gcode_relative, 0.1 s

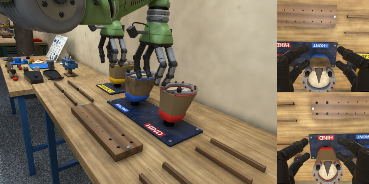R 423 -123 205, 0 0 -100, 0 100 0, 60, tips 18 -38 146, 18 38 146, -18 37 146, -18 -38 147. L 424 116 205, 0 0 -100, 1 100 0, 59, tips 18 38 146, 18 -38 146, -18 -37 146, -18 38 146. Base. Camera 58 -527 346, 58 74 -33, 80 -60 6

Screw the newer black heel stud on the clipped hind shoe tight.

M2
